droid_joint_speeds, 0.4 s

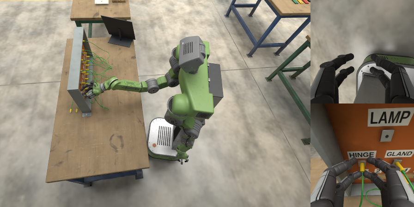R joints -21 5 55 57 7 -57 113, 744 30 1031, 90 24 -36, 25 -97 0, 22, tips 18 -19 146, 18 19 147, -18 9 144, -18 -9 144. L joints -17 -52 34 22 2 -24 -153, -146 275 411, -27 11 -96, 96 1 -27, 40, tips 18 28 147, 18 -28 147, -18 -28 147, -18 28 147. Torso joints 646. Base. Camera 227 655 2112, -2 -50 -87, -99 -11 8

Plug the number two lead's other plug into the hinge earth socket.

[0.00, -0.04, 0.03, 0.03, 0.00, -0.02, 0.01, 0.73, 0.000, -0.015, -0.001, 0.000, 0.015, -0.001, 0.000, 0.085, 0.028, 0.000, -0.086, 0.028, 0.00, 0.00, 0.00, 0.00, 0.00, 0.00, 0.00, 0.68, 0.000, 0.000, 0.000, 0.000, 0.000, 0.000, 0.000, 0.000, 0.000, 0.000, 0.000, 0.000, 0.000, -0.001, 0.000, -0.001]
